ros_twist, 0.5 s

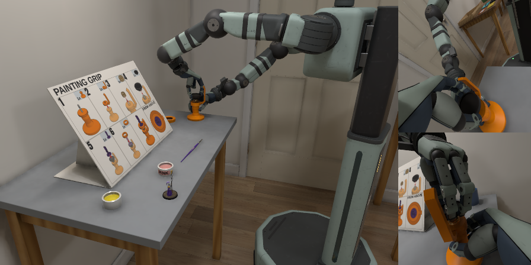R 527 204 844, -27 87 -42, 95 30 1, 25, tips 14 20 104, 17 59 105, 3 57 105, -10 56 102. L 525 208 907, -16 2 -99, 17 98 0, 40, tips 13 -13 104, 21 -65 105, 6 -66 105, -8 -36 47. Base. Camera -244 1151 1258, 57 -72 -40, -78 -62 0

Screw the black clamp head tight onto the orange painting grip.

right_twist: {linear: {x: 0.001, y: 0.000, z: -0.002}, angular: {x: 0.00, y: 0.00, z: 0.00}}
right_gripper: {position: 0.010}
right_thumb: {thumb_x: -0.003, thumb_y: 0.000, thumb_z: 0.000}
right_index: {index_x: 0.000, index_y: 0.000, index_z: 0.000}
right_middle: {middle_x: 0.000, middle_y: 0.000, middle_z: 0.000}
right_ring: {ring_x: 0.000, ring_y: 0.000, ring_z: 0.000}
left_twist: {linear: {x: 0.000, y: 0.000, z: 0.000}, angular: {x: 0.00, y: 0.00, z: 0.05}}
left_gripper: {position: 0.042}
left_thumb: {thumb_x: 0.001, thumb_y: 0.027, thumb_z: 0.004}
left_index: {index_x: 0.002, index_y: -0.015, index_z: 0.002}
left_middle: {middle_x: 0.000, middle_y: -0.015, middle_z: 0.002}
left_ring: {ring_x: 0.000, ring_y: 0.000, ring_z: 0.000}
cmd_vel: {linear: {x: 0.000, y: 0.000}, angular: {z: 0.000}}
